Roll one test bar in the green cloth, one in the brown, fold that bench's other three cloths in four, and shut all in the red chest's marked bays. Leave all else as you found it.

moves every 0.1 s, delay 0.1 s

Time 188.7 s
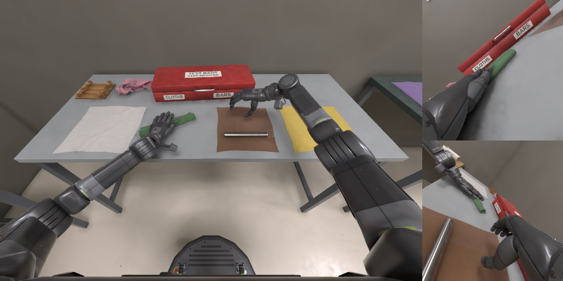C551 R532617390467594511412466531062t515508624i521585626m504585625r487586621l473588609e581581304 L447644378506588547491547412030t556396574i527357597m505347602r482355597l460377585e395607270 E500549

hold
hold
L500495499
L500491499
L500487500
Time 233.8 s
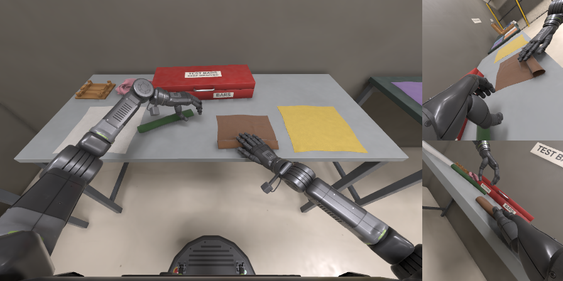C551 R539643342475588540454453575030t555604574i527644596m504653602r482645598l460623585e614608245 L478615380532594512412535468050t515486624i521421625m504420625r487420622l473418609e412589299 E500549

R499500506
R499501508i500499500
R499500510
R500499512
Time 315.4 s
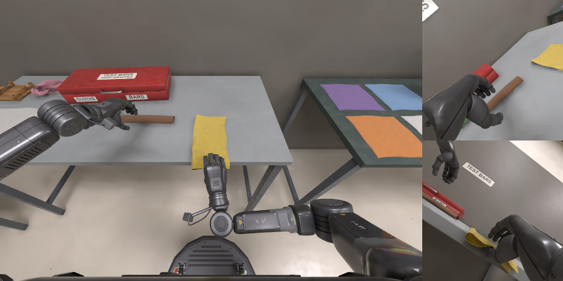C550 R496632331487546588493411546019t515529625i521564626m504563625r487562621l473564609e582617276 L421604361509594533476534409050t515486624i521421625m504421625r488420622l472418609e368572258 E500549

Rm500496500
Rt500501500i500498500m500499500r500498500l500497500
Rt500507498i500495498m500497499r500493500l500493500
Rt501513495i500492497m500495498
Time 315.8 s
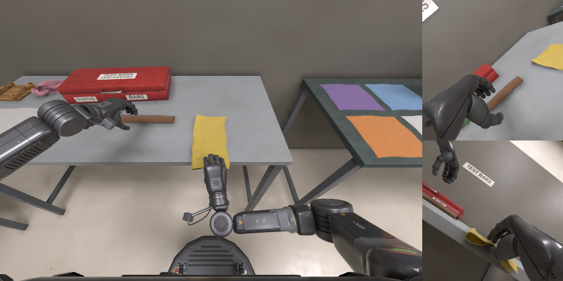C550 R496632331487546588493411546010t515534624i521558626m504559625r487558622l472559609e582617276 L421604361509594533476534409050t515486624i521421625m504421625r488420622l472418609e368572258 E500549

Rt502518494i499490497m500494498
Rt502515494i499492497
Ri499491497m500497499
Rt502515494m500496499r500499500l500499500
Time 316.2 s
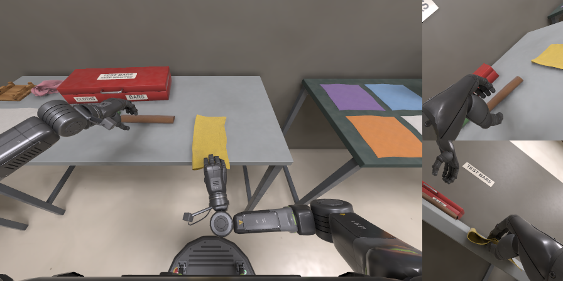C550 R496632331487546588493411546000t515541622i520555625m504555624r487552622l472554609e582616276 L421604361509594533476534409050t515486624i521421625m504421625r488420622l472418609e368572258 E500549

hold
Ri500490496r500498500l500499500
Rt502516494i500489496m500496498l500499500
Rl500499500
hold
Rt502516493i499488496r500499500l500499500
Rm501495498
hold
Rt502517493l500499500
hold
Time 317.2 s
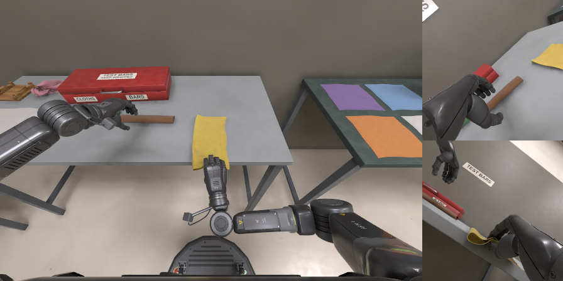C550 R496632331487546588493411546000t515541623i520555626m505553624r487549622l472551609e582616276 L421604361509594533476534409050t515486624i521421625m504421625r488420622l472418609e368572258 E500549

R502498500499500500500i500488495
R501495501498500500500r500499500
R501491503497500499500m500495498
R501487506496501499500
R501484508494501499500e501493509
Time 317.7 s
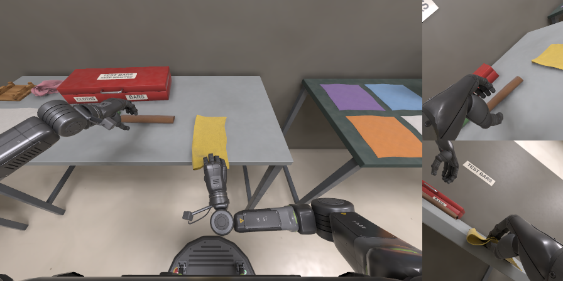C550 R496630331488549586493413548000t516541623i522554625m505553625r487548622l472551609e583616277 L421604361509594533476534409050t515486624i521421625m504421625r488420622l472418609e368572258 E500549

R500482509493500499500e501492511
R501482511493500499500e501492511
R501481513493501499500e500491512
R501480516492501499500
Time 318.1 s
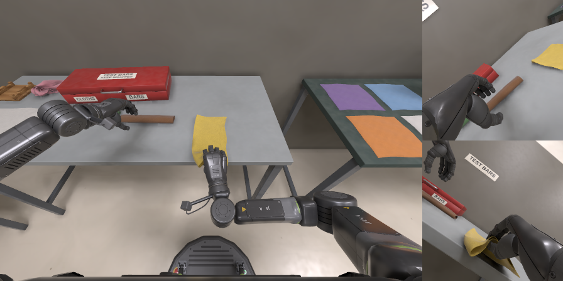C550 R496623335489557581492418557000t516541623i522554625m504553625r487548622l472551609e583613281 L421604361509594533476534409050t515486624i521421625m504421625r488420622l472418609e368572258 E500549

R500478519490500499500
R501479522490500499500
R501481523490501499500
R501484523489501499500e494485518
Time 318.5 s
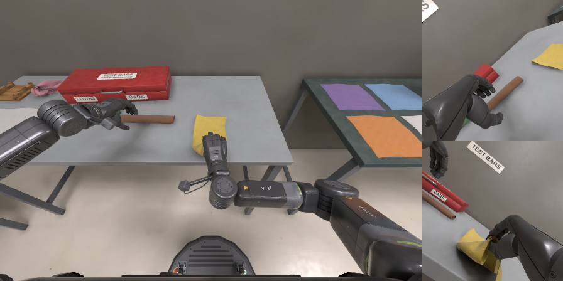C550 R496614345491570571491428569000t516542623i522554626m504553625r487548622l472551609e582606288 L421604361509594533476534409050t515486624i521421625m504421625r488420622l472418609e368572257 E500549

R501486522488501499500e494483518
R501488522488500498500e493484517
R501489522488500498500e492484515
R501491522487501499500e491484515
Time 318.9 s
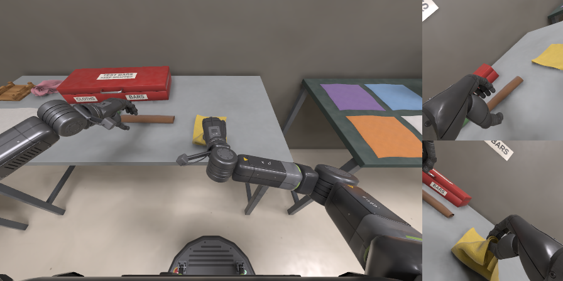C550 R496610353493580559490440580000t516542623i522554626m504553625r487548622l472551609e580601294 L421604361509594533476534409050t515486624i521421625m504421625r488420622l472418609e368572257 E500549

R501492523487501499500
R501497524486501499500
R501501528485501499500
R500507530484501498500
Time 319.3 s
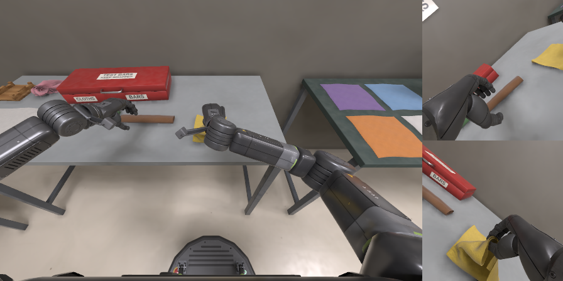C550 R496608364496592539490461592000t516542623i522555626m504553625r487548622l472551609e574593301 L421604361509594533476534409050t515486624i521421625m504421625r488420622l472418609e368572257 E500549

R501511531484501498500
R501512528486501499500
R501510521489501499500
R501506513493501500500
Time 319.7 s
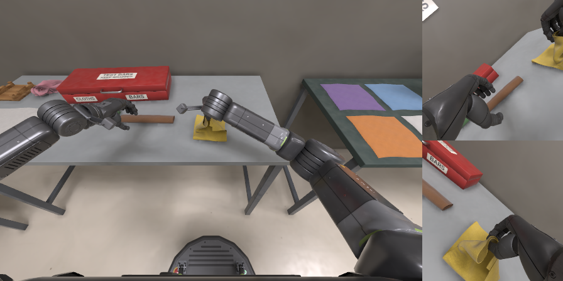C551 R496613375499598519491481598000t516542623i522555626m504553625r487548622l472551609e568589305 L421604361509594533476534409050t515486624i521421625m504421625r488420622l472418609e369572257 E500549

R501502505
R502499500500500500500
hold
R501499499
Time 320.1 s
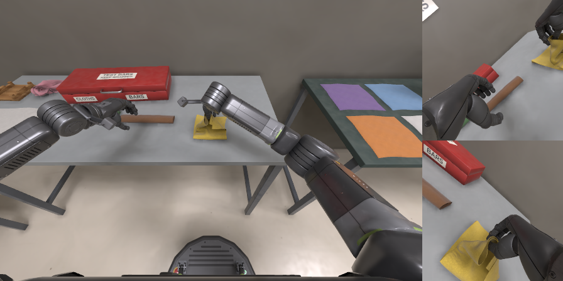C551 R496615378499599512491488599000t516542623i522555626m504553625r487548622l472551609e565587306 L421604361509594533476534409050t515486624i521421625m504421625r488420622l472418609e368572257 E500549

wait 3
R501499500
R501501503498500500500
R501504507496500500500
R501508512493500499500
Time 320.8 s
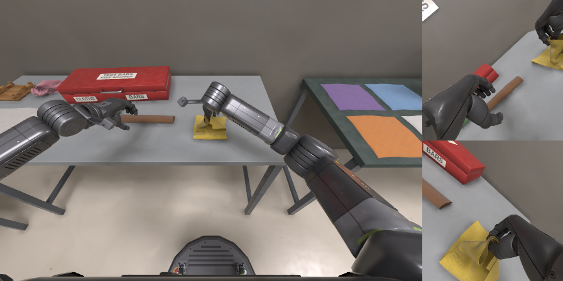C550 R496615379499599511491489599000t516542623i522555626m504553625r487548622l472551609e564587306 L421604361509594533476534409050t515486624i521421625m504421625r488420622l472418609e368572257 E500549

R501511516491500499500
R500511516492500500500
R501511514493500500500
R501510511494500499500
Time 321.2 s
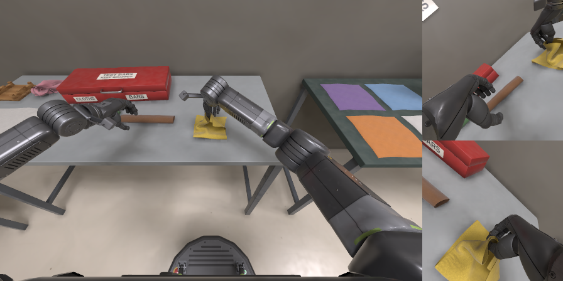C551 R496620385500600499491501600000t516542623i522555626m504553625r487548622l472551609e557583308 L421604361509594533476534409050t515486624i521421625m504421625r488420622l472418609e369572257 E500549

R501510509495500499500
R500511507495500500500e484488503
R501510507496500500500e486487503
R501506505498500500500e488491503
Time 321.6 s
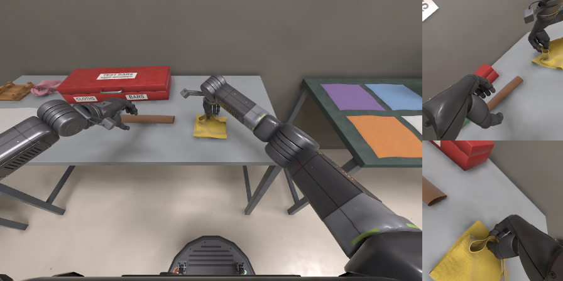C551 R496626389501599489491511599000t516542623i522555626m504553625r487548622l472551609e549579310 L421604361509594533476534409050t515486624i521421625m504421625r488420622l472418609e369572257 E500549

R501504502499500500500e491495502
Re496497501
R501500499500500500500
hold
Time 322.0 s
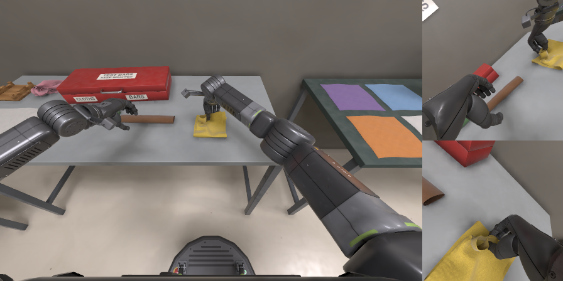C550 R496628391501599487491513599000t516542623i522555626m504553625r487548622l472551609e546576310 L421604361509594533476534409050t515486624i521421625m504421625r488420622l472418609e369572257 E500549

hold
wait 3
R501498498
hold
R501499499
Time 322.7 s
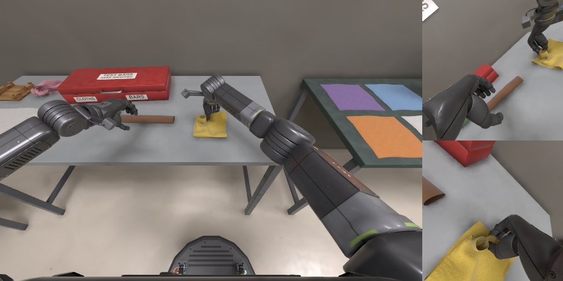C550 R496628391502599487491513599000t516542623i522555626m504553625r487548622l472551609e546576310 L421604361509594533476534409050t515486624i521421625m504421625r488420622l472418609e369572257 E500549

hold
hold
R501498501501500500500
R501498503503500500500t500512496i498491497m500498499r500503500l500502500e501497501
R501498504505500501500t499498500i499502499m500506500r500511500l499508500e505497503
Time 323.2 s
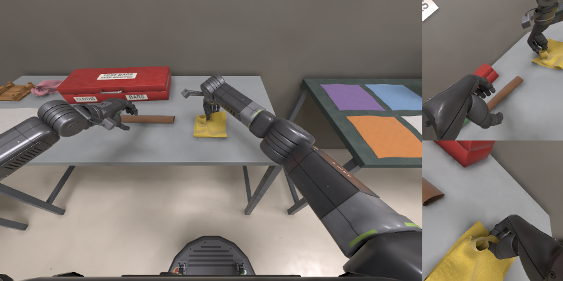C550 R496628392502599488491512599000t516542623i522555626m504553625r487548622l472551609e546576310 L421604361509594533476534409050t515486624i521421625m504421625r488420622l472418609e369572257 E500549

R501498505506500501500t499495501i499502500m500505501r500508500l500507500
R501498505506500501500t499488501i500508499m500510500r501509500l501512500
R500498505506500501500t500492501i500504500m500503500r500504500l501505500
R501497505506500500500t500492500i500507500m500506500r500508500l500508500
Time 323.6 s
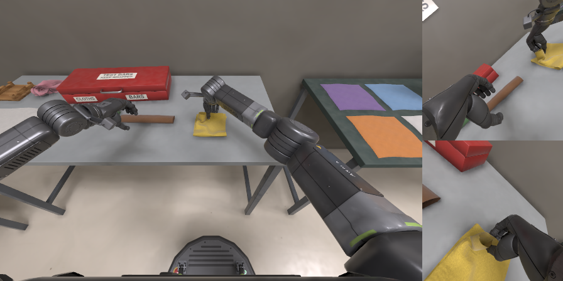C551 R496628395501600496491504600012t515534624i521560625m504561625r488559621l472562609e548576311 L421604361509594533476534409050t515486624i521421625m504421625r488420622l472418609e369572257 E500549

R501497505506500500500t500497500i500503500m500502500r500504500l500504500
R501497506506500501500t500493500i500507500m500508500r500508500l500508500
R501498506506500501500t500498500i500502500m500503500r500503500l500503500
R500498506506500501500t500493500i500507500m500507500r500507500l500507500
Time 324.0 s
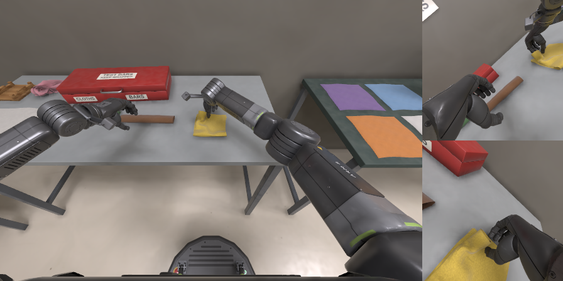C551 R496627398500600505491495599025t515527624i521566625m504567625r488567622l472569609e550577310 L421604361509594533476534409050t515486624i521421625m504421625r488420622l472418609e369572257 E500549

R499498505506500501500t500497500i500503500m500502500r500502500l500502500
R499497505505500500500t500492500i500507500m500507500r500507500l500507500
R499497506505500500500t500497500i500502500m500502500r500503500l500502500
R499497505505500501500t500493500i500507500m500507500r500507500l500507500
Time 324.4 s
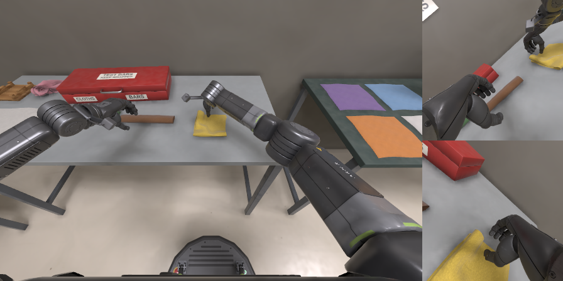C551 R495626402499599514491486599038t515521624i521573625m504573625r487574622l472576610e549578310 L421604361509594533476534409050t515486624i521421625m504421625r488420622l472418609e369572257 E500549

R500497504504500501500t500489500i500511500m500510500r500510500l500511500
R501492503504500501500m500510500r500510500l501508500
R501486501504500500500l501505499
R501482500504500500500
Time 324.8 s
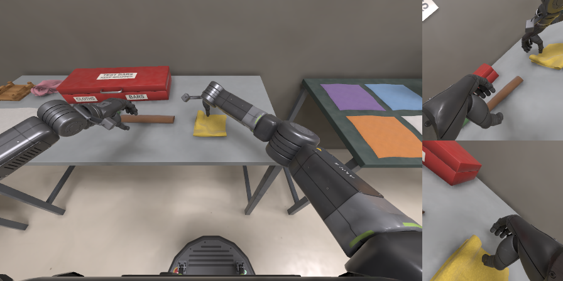C551 R495624403498598519491481598057t515511624i521583625m504583625r487583622l473585610e550578310 L421604361509594533476534409050t515486624i521421625m504421625r488420622l472418609e369572257 E500549

R501479500504500500500l500502500
R501481500
R501486500502500501500e503492503
R501492500e502494502
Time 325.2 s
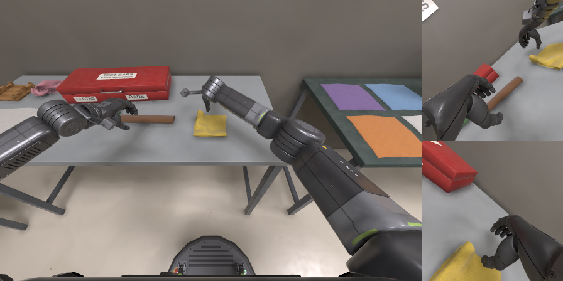C551 R494616404498597524491476597060t515510624i521584625m504584625r487585622l473587609e552576311 L421604361509594533476534409050t515486624i521421625m504421625r488420622l472418609e369572257 E500549

hold
hold
R504497494 L505499498
R509496489501500500500 L510499496501500500500
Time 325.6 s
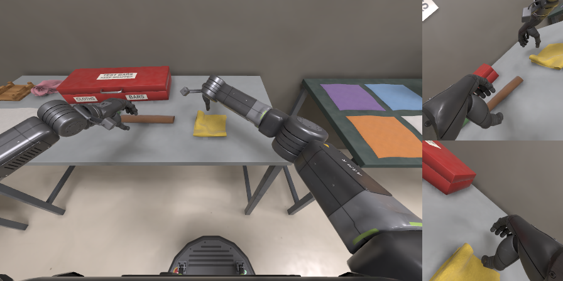C551 R494615404498597524491475597060t515510624i521584625m504584625r487585622l473587609e553575311 L421604361509594533476534409050t515486624i521421625m504421625r488420622l472418609e369572257 E500549

R517495481502499500500 L517499494502500500500
R522494473503498500500 L524499492503499500500
R528491467504498500500 L530501490503499499500e505509506
R531491462504498501500 L533501489503499499500
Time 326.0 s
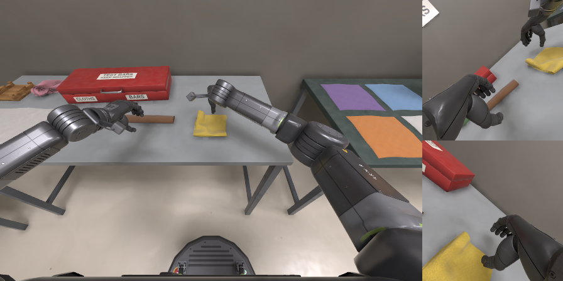C551 R502613395497596528489472595060t515510624i521584625m504584625r487585622l473587609e566578309 L430605358509593536477537410050t515486624i521421625m504421625r488420622l472418609e370575258 E500549

R533491459504498501500 L535502488503499499500
R535491456504497501500e552505477 L538503486504499499500
R535492456504497501500e551501474 L538503486504499500500
R535493455505497501500e548501471 L537503486504499500500
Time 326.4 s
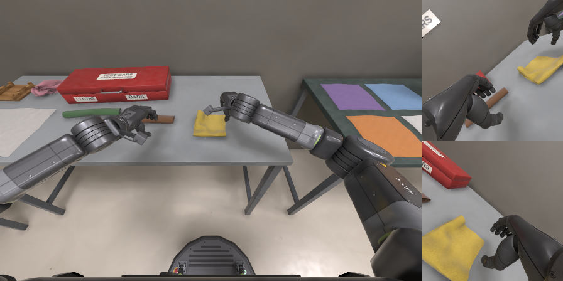C550 R516609378495593535486464592060t515510624i521584625m504584625r487585622l473587609e588582301 L445606354510591541479542412050t515486624i521421625m504421625r488420622l472418609e373582262 E500549

R531495459505498500500e542501470 L534503486504500499500
R529497461504498500500t500498500i500502500m500502500r500502500l500502500 L532505486504500499500t500503500i500497500m500497500r500497500l500497500
R527502463505498501500t500494500i500506500m500506500r500506500 L530508485504499499500t500507500i500493500m500493500r500493500l501496500
R526509463506498501500t500498500i500502500m500502500r500502500 L528513483504499499500t500503500i500498500m500498500r500498500l500498500
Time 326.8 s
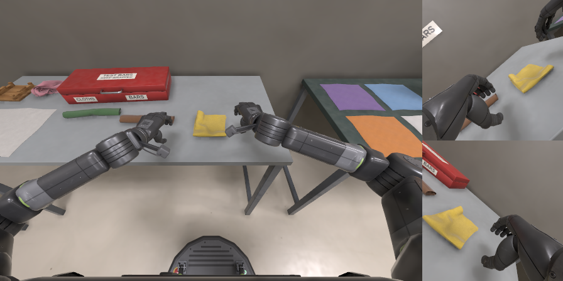C550 R529608361493590542484457589062t515509624i521585625m504585625r487586622l473589609e607582288 L459608348510588546480548414053t515487624i521419625m504419625r488419622l472416609e380592266 E500549

R525516462506499502500t500494500i500506500m500506500r500505500l500505498 L528517481505500499500t500506500i500495500m500495500r500494500l500495499
R525522461506499502500t500498500i500502500m500502500r500502500l500503499 L528522480505499499500t500502500i500498500m500498500r500498500l500497500
R523524463506498501500t500493500i500507500m500507500r500507500l500507497e525499458 L526522480505499499500t500507500i500492500m500492500r500493500l500493498e519527491
R520522468506498501500t500498500i500501500m500502500r500502500l500503499e520496463 L523521482504500499500t500502500i500498500m500498500r500498500l500499500
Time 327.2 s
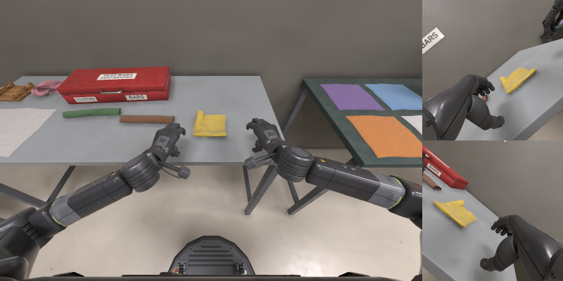C550 R539615345490586551483448584073t515503624i521591625m504590625r487591622l473592608e620585270 L471616341511584553483554418064t515493624i521414625m504414625r488413622l472410609e389605264 E500549

R514518476505499501500t500494500i500506500m500506500r500506500l499506497e513497472 L517517487503500500500t500506500i500494500m500494500r500494500l500496498
R508513485t500490499i500507500m500510500r500509500l499508497 L510511492502500500500t500510500i500490500m500490500r500490500l500492497
R504507493501500500500t501488499i500512499m500512500r500511500l499510495 L504507496t500515499i500488500m500485500r500485500l499487494
Rr500508500 Lt500512498i499491499m500488500r500490500l499489495
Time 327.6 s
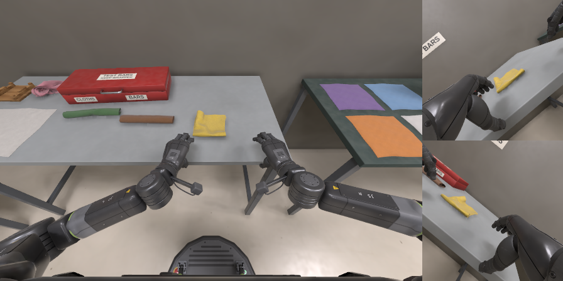C550 R545622336488582556483443580092t515493624i521600625m504600625r487601622l472599605e626583258 L478623336512582556483557420085t515503625i521403626m503403625r487403622l473405607e394612261 E500549

Rm500504500 Li500494499r500493500l499493496
Li500496499l500497498
Lt500501500
hold
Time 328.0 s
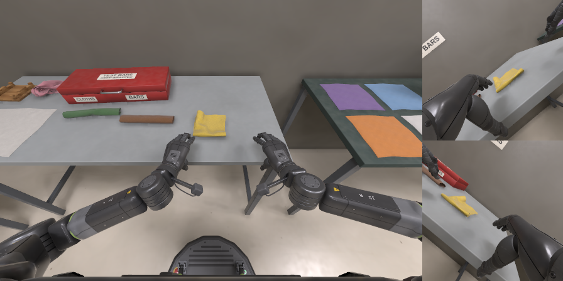C550 R545623336488582556483443580096t515488623i521605624m504606625r487606622l472604602e627583257 L478623336512582556483557420096t515512623i521394624m503394625r487393622l472399604e395612260 E500549

R499500501 L499499501
R498500502 L498500501
hold
L499500501
